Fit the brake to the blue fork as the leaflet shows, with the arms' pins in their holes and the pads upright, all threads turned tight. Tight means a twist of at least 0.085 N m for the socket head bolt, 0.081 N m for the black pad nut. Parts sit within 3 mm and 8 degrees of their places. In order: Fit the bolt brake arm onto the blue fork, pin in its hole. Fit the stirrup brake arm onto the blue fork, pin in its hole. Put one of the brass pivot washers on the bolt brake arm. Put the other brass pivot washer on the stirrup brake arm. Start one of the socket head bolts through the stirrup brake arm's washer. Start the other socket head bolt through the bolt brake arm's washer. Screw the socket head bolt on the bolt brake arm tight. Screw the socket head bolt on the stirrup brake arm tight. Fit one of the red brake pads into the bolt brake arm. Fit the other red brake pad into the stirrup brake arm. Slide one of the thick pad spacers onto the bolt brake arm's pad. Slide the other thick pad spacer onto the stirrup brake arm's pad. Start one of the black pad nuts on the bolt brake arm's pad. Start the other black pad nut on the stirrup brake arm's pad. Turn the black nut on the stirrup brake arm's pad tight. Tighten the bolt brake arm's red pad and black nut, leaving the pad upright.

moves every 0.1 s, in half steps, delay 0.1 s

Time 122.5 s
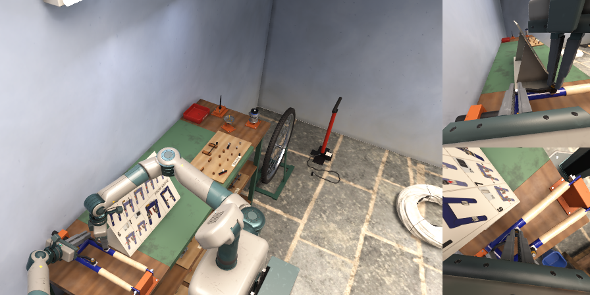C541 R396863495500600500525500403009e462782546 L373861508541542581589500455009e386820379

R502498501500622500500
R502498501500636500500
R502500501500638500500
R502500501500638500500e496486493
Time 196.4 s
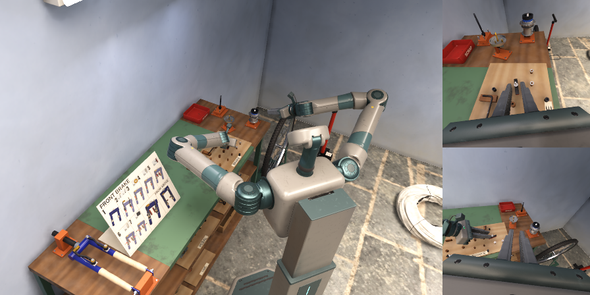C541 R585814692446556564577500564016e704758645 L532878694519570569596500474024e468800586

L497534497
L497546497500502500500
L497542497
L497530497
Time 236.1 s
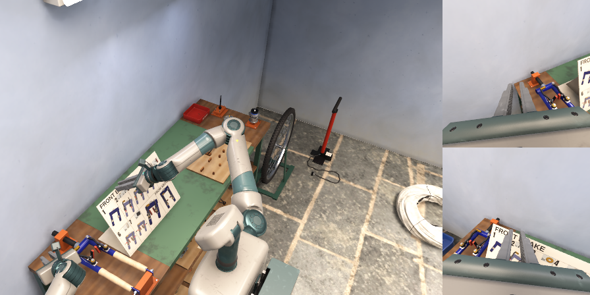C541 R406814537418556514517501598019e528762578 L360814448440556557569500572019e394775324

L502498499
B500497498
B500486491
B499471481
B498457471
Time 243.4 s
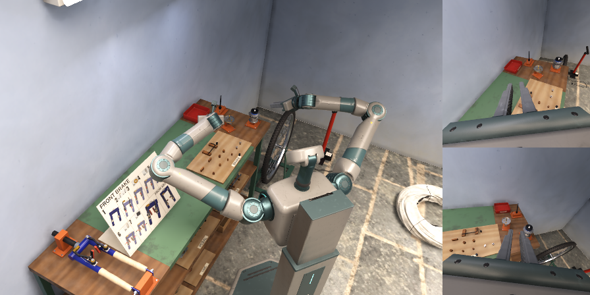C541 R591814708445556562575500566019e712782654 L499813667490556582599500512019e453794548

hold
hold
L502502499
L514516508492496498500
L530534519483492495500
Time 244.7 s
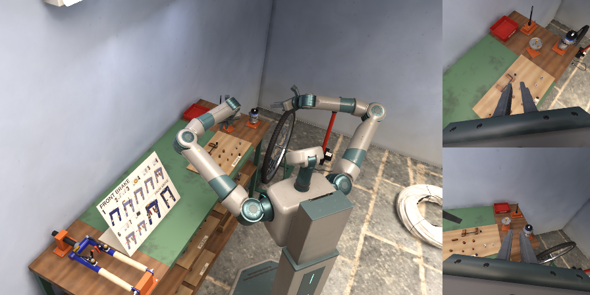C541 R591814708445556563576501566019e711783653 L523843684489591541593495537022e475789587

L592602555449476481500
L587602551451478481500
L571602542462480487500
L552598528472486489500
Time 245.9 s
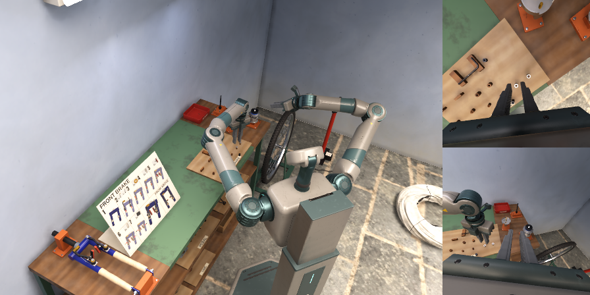C541 R591814708445556562575501566019e712783653 L544878697499600500584501555025e506810621

hold
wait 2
L499516496
L499532496501500498500
L498546493
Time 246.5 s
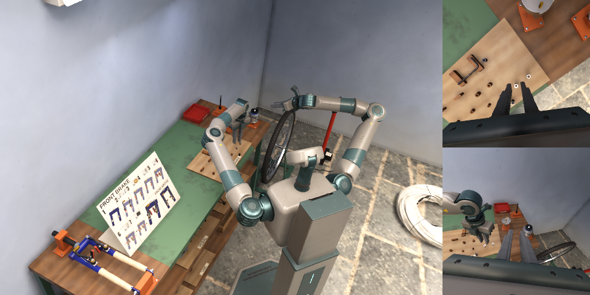C541 R591814708445556562575501566019e712783653 L544879697499600500584501555025e506810621

L498544493
L497528495
L499512496
hold
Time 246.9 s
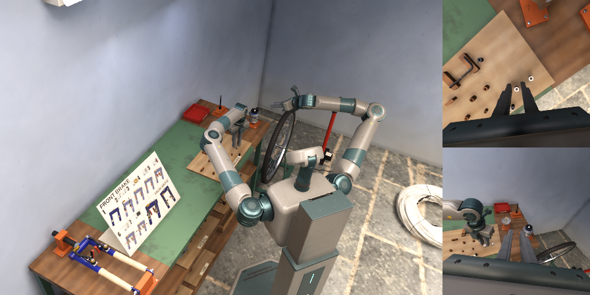C541 R591814708445556562575501566019e712783653 L544886697500600500584500555025e505814621

hold
L499498498
L499498498500500500475
hold
hold
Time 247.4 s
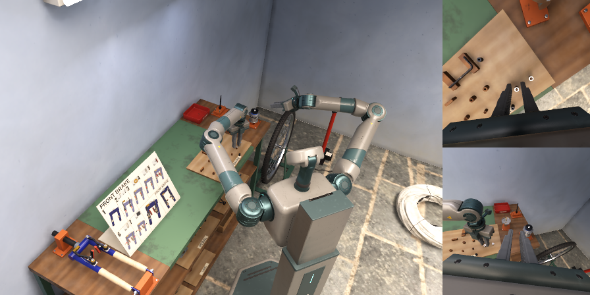C541 R591814708445556562575501566019e712783653 L544886697500600500584500555016e504815621

hold
R495496496502498501500 L499494498
R474490496504486507500 L499474498
R447484496508472515503 L497450497
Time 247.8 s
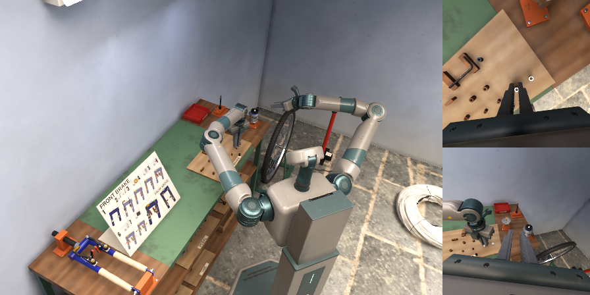C541 R591814708445556562575501566019e712783653 L544886697500600500584500555011e504815621

R417478498510456524500 L490426493506502502500
R399474495512444529500e487550536 L479412485511504503500
R393470493514440531500e480550538 L460406473523510507500
R397468490515442532503 L444406462530514511500
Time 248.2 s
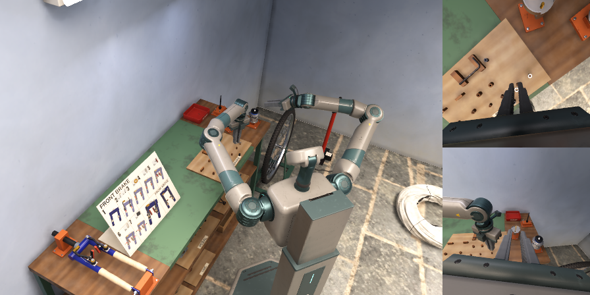C541 R579811708427546551559505581022e711789657 L543876696499600503584499554011e503809619

R407472491516448530500 L436410456536516513500
R415482491515452527500 L438416456536516513500e417444414
R425490494513456527500 L441422459534516512500
R431512494511458524500e443632564 L441418459534516512500
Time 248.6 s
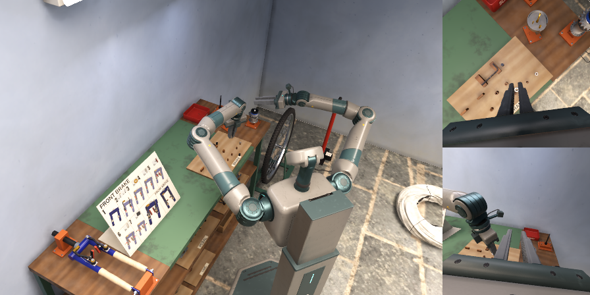C541 R563807707408529527529504595025e706798665 L533860690493597523589495546011e488798605

R437538494510462524500e436648560 L434410455538518513500
R450566493507470519500 L427400451543520515500
R469588493505482512500 L421392445547522516500
R485600493 L419386442547522518500
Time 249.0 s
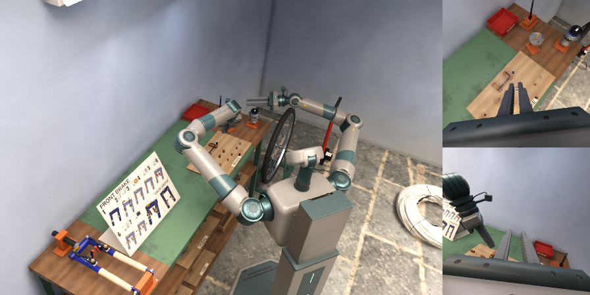C541 R552813707402516506507501600025e696820674 L522846683489588545594494535011e474791587

R495608494501496502500 L420384440549522519500
R499610496 L425388444547522518500e430516366
R499612498 L431402450542520515500e441524378
R499610498 L446420459534516512500e457524401
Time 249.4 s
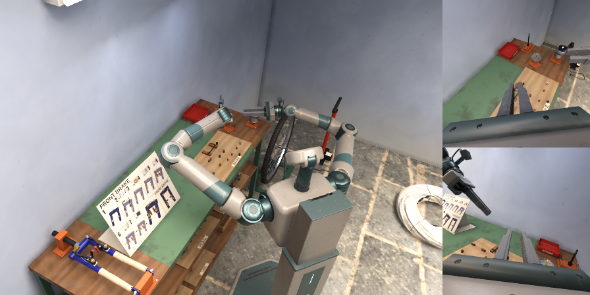C541 R550831706401514503503500600025e696836676 L508826673488570570598496520011e460791563

R499610496 L461442469524510509500
R501610498 L479462481515506507500
R501610498 L490480491
R501610498
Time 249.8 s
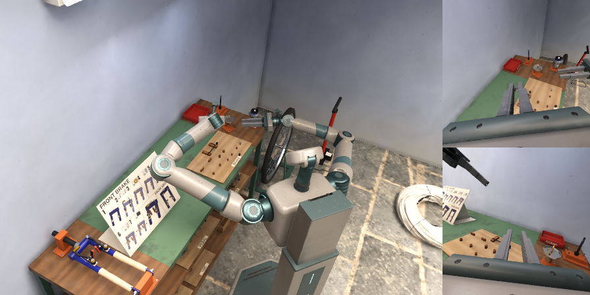C541 R549850706401514502502500600025e696849674 L500815668490557582599499512011e453795549

R501606498
R501594496
R501574498
R501548498
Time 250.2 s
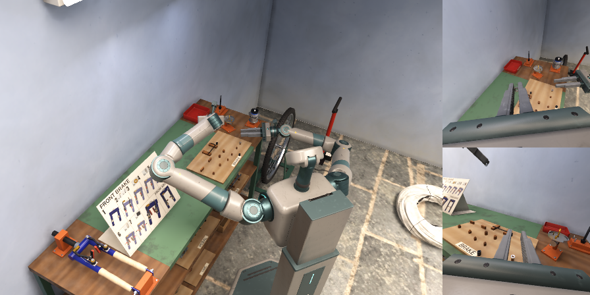C541 R549869706401514502502500600025e695863672 L499814667490556582599500512011e453795548

hold
hold
R501500498
hold
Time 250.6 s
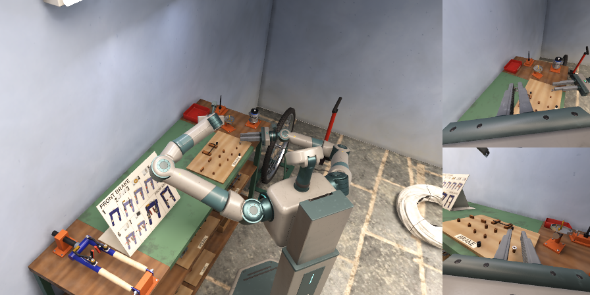C541 R549875706401514502502500600025e694868670 L499814667490556582599500512011e453795548

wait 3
R502498499
hold
hold
R502514499
R502530499502502501500
R501542498
R500540500
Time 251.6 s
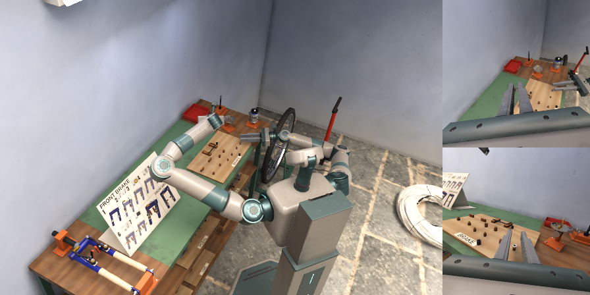C541 R550878706401514503503500600025e694870669 L499814667490556582599500512011e453795548

R500528500500502500500
hold
hold
hold
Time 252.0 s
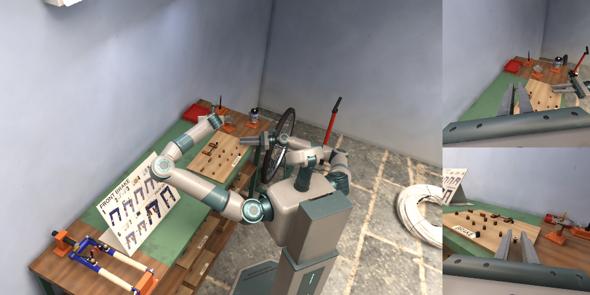C541 R550883707401513504504500600025e694874668 L499814667490556582599500512011e453795548

hold
R501498498500500500475
hold
hold
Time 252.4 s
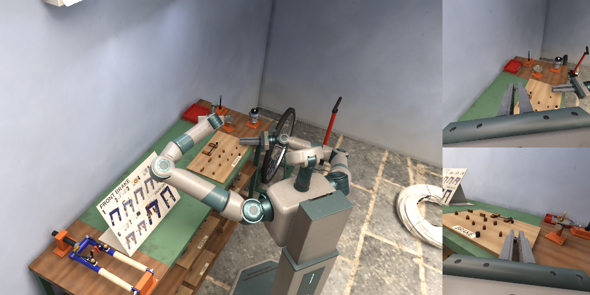C541 R550883706401514504504500600011e694874668 L499814667490556582599500512011e453795548

hold
R502484499
R502460499
R518430497
R541410496
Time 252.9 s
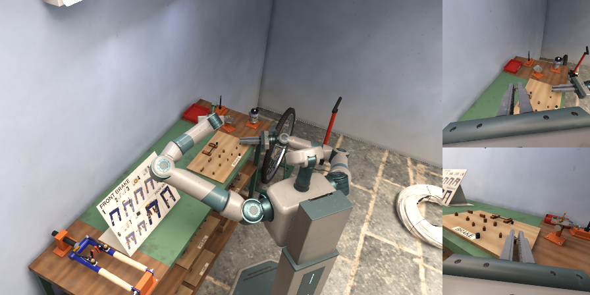C541 R550881707401513504504500600011e694873668 L499814667490556582599500512011e453795548

R568394495
R585384494e574424491
R593378495e578424484
R598374494
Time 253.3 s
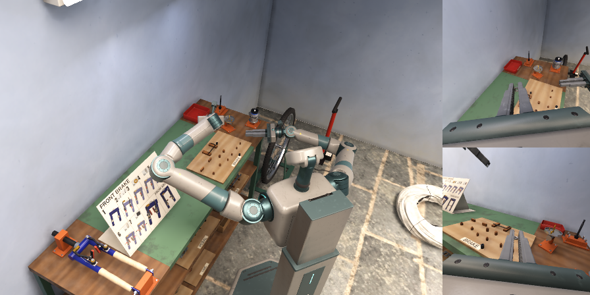C541 R559865706401514504505500600011e704860669 L499814667490556582599500512011e453795548

R598374494 L501498498
R598372492
R592378494499506496500
R578388496495518490500e560422468
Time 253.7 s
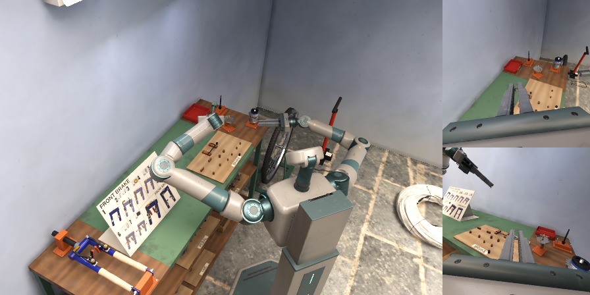C541 R576844706401514504504500600011e717848664 L499814667490556582599500512011e453795548

R563402500493530483500e548418473
R543424503489538480500e529420480
R526442504490542478500e512420489
R515458505490544478500
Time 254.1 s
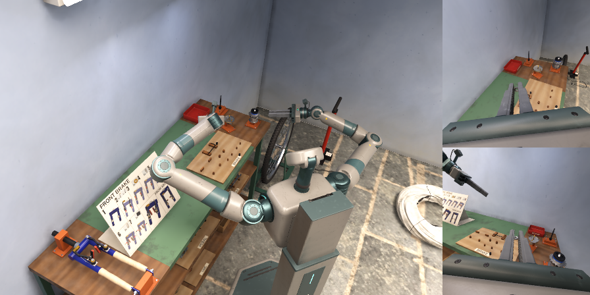C541 R588826705404522517518503598011e727834659 L499814667490556582599500512011e453795548

R511466505489548476500
R508464507485554473500
R510464507484560470500
R511462505485564468500
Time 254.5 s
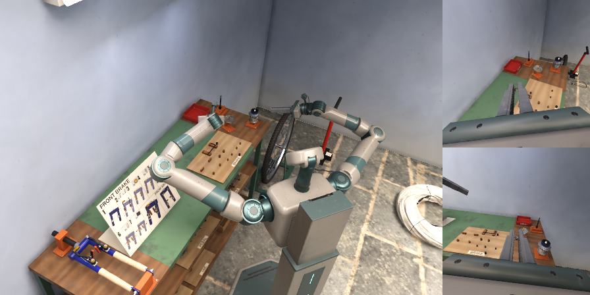C541 R590820707416537540545505589011e725822659 L499814668490556582599500512011e453795548

R511466503488556471500
R510472501490546478500
R508484500494528486500
R504492499
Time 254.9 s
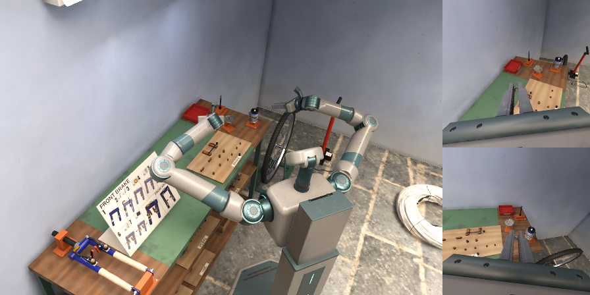C541 R592814708441553561572501569011e712807664 L499814667490556582599500512011e453795548

hold
hold
hold
hold
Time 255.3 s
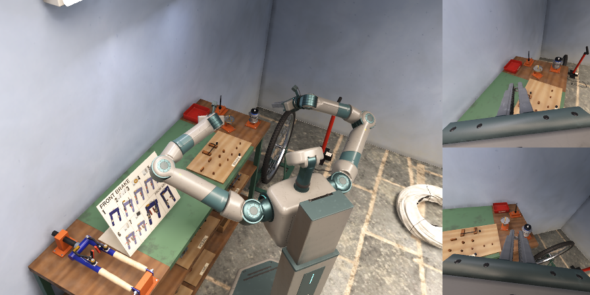C541 R592814708446556563576500565011e709804665 L499814667490556582599500512011e453795548

hold
hold
R501500496
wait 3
B499502502
R501498498 B495510508
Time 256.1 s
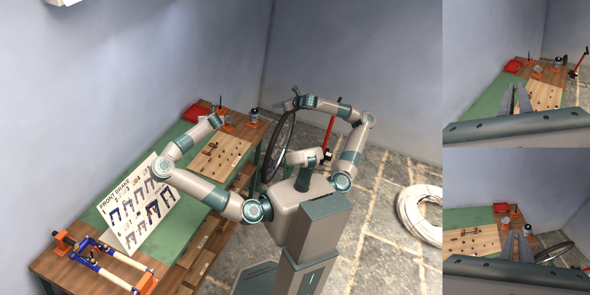C541 R592814708446556563576500565011e709805665 L499814667490556582599500512011e453795548

B488523517
B481536527
B476546536
L493496489502502499500 B472552542
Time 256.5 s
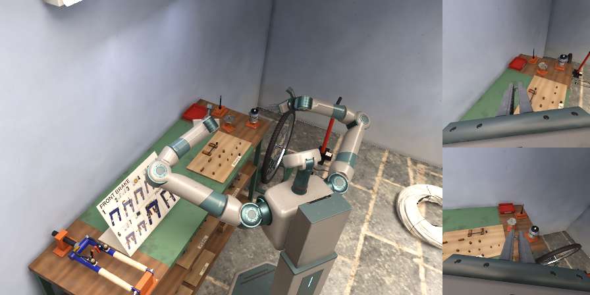C541 R580815701443556560573501569011e697805662 L489814656486556581599501517011e447795533

R499498498 B470555543
R504500501500502500500 B471553541
B475547537
B480538531
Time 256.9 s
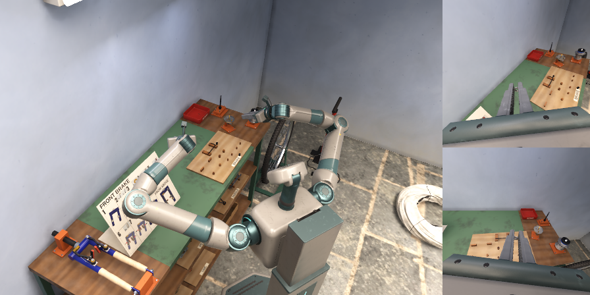C541 R544814674437556554565500576011e666805651 L459814619478556580596500527011e433795494

L505500504 B486526522
B493513511
B497509507
L508498507 B497517512
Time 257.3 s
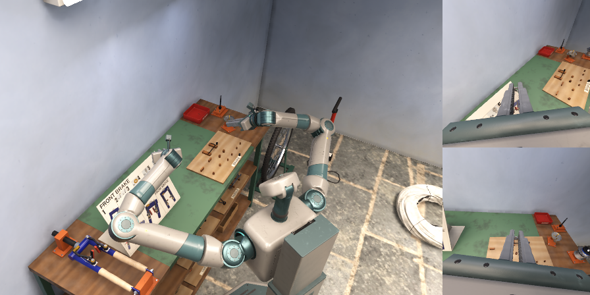C541 R526814658434556550560499580011e650805644 L445814597472555579594499534011e428795471

B493531522
B489545532
R489490480502500499500 B485555538
B484560542
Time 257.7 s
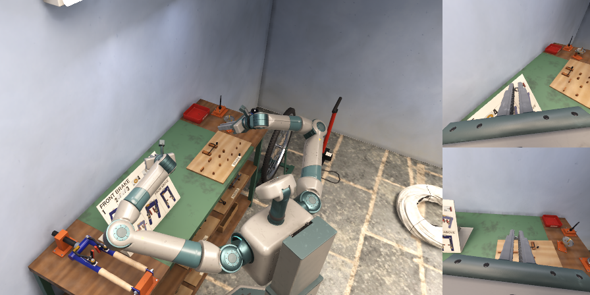C541 R511815647430556545555501584011e633804639 L434814583467556576592500539011e423795453

B484560542
B485555540
B487547534
B491537527
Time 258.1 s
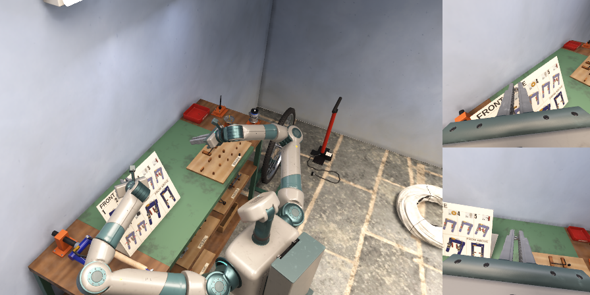C541 R477814615426556537544500590011e601805623 L408814542459556572587499550011e414795414

B494524517
B498511508
B500511508
R507500506 B500522516
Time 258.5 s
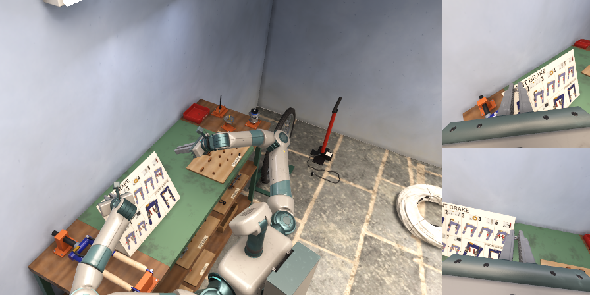C541 R464814600424556533540499592011e587805615 L398814522455555570584499554011e411795396

B499538527
B499551536
L491500481502500499500 B499560542
B498563543
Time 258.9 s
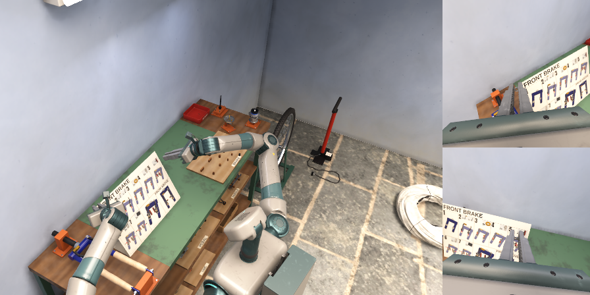C541 R446814584421556527533501595011e567804606 L387814502450556566580500560011e407796374

L507496504 B498561542
B498555538
B499544532
B499531523
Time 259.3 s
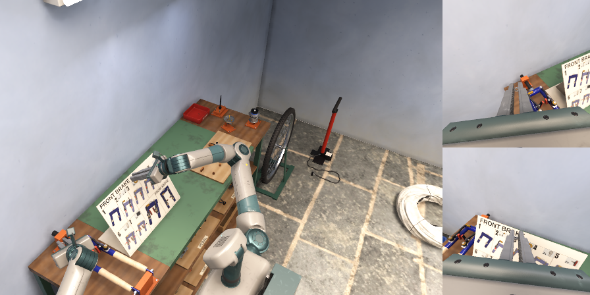C541 R416814548419556518521500598011e534805585 L367814460443556560572500569011e403795337

B500516512
hold
hold
hold
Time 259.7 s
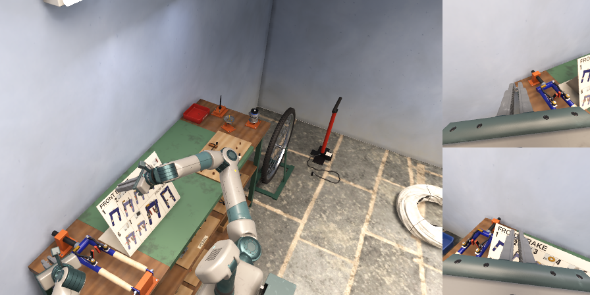C541 R407814535418556515517500598011e524805578 L361814445440556558569499572011e403795324

hold
hold
hold
hold
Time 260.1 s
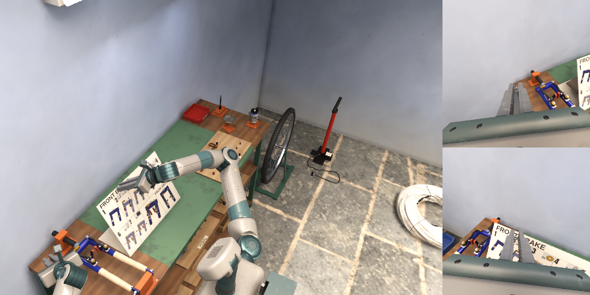C541 R407814536418556514517500599011e524805578 L362814445440556557569500573011e403795324

hold
R518476497
R533450493
R556414488
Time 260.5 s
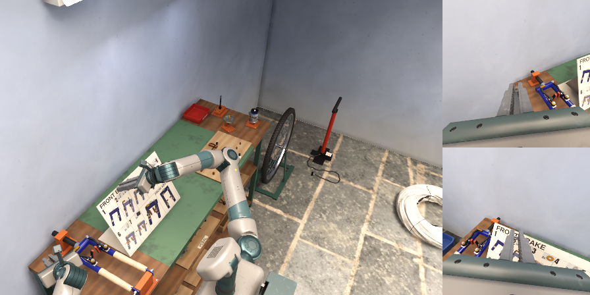C541 R408814536418556514517500599011e524804578 L362814446440556557569500572011e403795324

R568398483496506499500
R558416474485526493500e492430472
R534452462470548489500e453416455
R499504454459568483500
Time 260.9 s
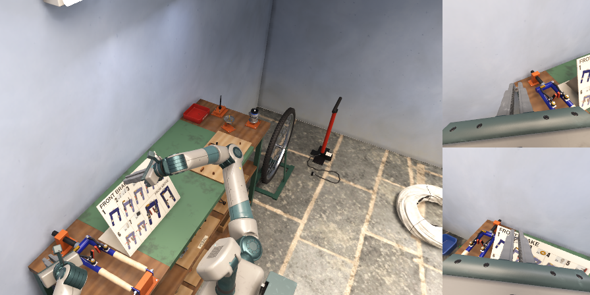C541 R418799534419557516521503598011e527797576 L362814446440556557569500572011e403795324

R475542451453578482500
R461568451453580482500
R456576451453582482500
R457580449451582481500e380478426
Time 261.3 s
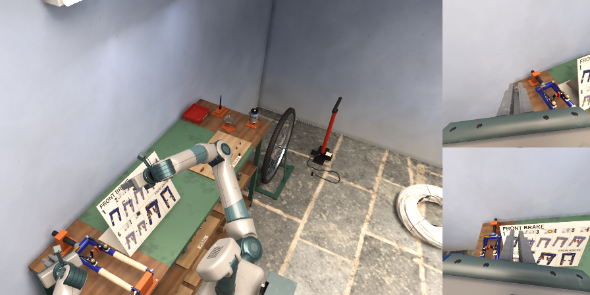C541 R415803526436570530560522577011e511785565 L361814445440556557569500573011e403795324

R458580446451582481500e398472423
R458580446451582483500e409482427
R459578444453580484500e409500433
R457584443450580485500
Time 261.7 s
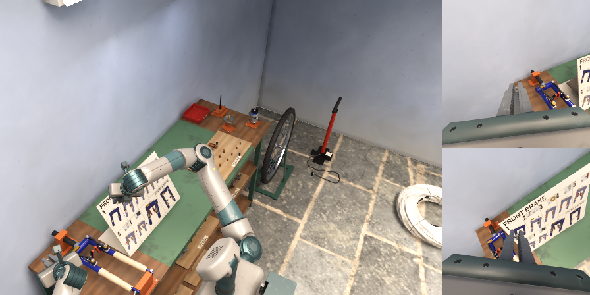C541 R407817517461586533591529531011e492780552 L362814446440556557569500573011e403795324

R454590444453578484500
R458598452458570485500
R463602462466558490500
R473606477477540493500
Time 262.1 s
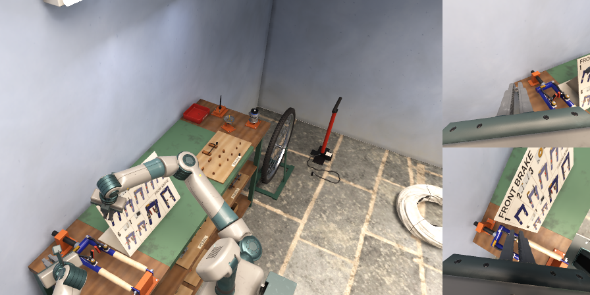C541 R399832507484597520595521479011e476785543 L361814445440556557569500573011e403795324

R484606491484524497500
R489606501
R493602508
R495590509
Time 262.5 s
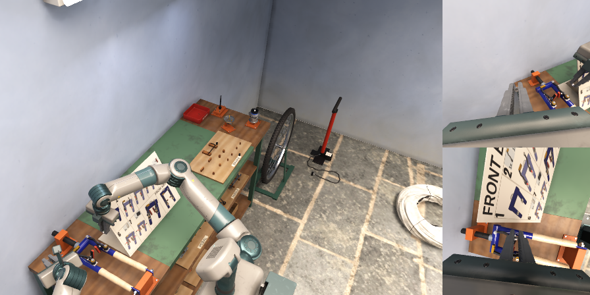C541 R395851504490599512590514459011e471796544 L362814445440556557569500572011e403795324

R496570507
R499542502
R501518502
hold
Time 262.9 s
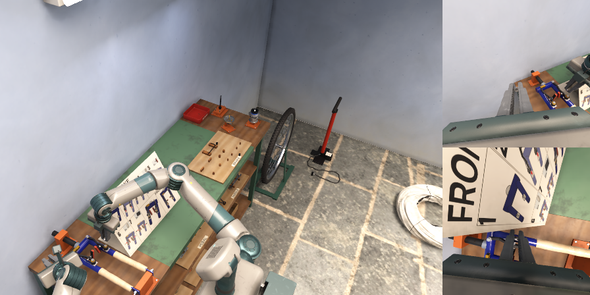C541 R393865505490599511590514459011e470804547 L362814445440556557569500572011e403795324

hold
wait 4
R504496501
hold
hold
